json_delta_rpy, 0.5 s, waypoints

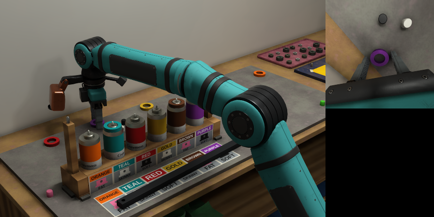R 948 -121 25, 0 0 -100, -79 61 0, 56. Base. Camera 29 897 738, 49 -75 -44, -84 -55 -1

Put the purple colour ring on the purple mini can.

{"arm": {"position": {"x": 0.1, "y": 0.0, "z": -0.1}, "rotation": {"roll": -0.1, "pitch": 0.2, "yaw": 0.0}, "grip": 0.31}}
